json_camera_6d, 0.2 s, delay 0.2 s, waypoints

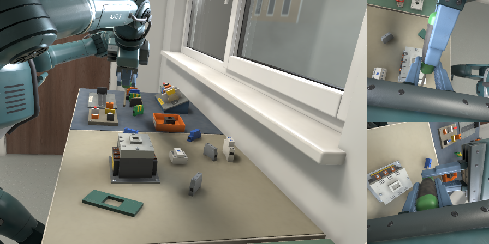R -144 -120 823, -19 51 84, -4 -86 52, 29. L -149 -108 849, 2 89 -45, -98 -7 -19, 26. Base. Camera 402, 12 -95 -29
{"right": {"position": [-0.144, -0.120, 0.823], "rotation": [-0.980, -0.065, -0.187, -0.041, -0.855, 0.517], "gripper": 0.029}, "left": {"position": [-0.149, -0.108, 0.849], "rotation": [0.205, -0.444, -0.872, -0.979, -0.074, -0.192], "gripper": 0.026}, "base": [0.000, 0.000, 0.000]}

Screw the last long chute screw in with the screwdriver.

{"right": {"position": [-0.144, -0.120, 0.823], "rotation": [-0.981, -0.063, -0.183, -0.041, -0.856, 0.516], "gripper": 0.060}, "left": {"position": [-0.150, -0.109, 0.849], "rotation": [0.201, -0.439, -0.876, -0.979, -0.075, -0.188], "gripper": 0.001}, "base": [0.000, 0.000, 0.000]}
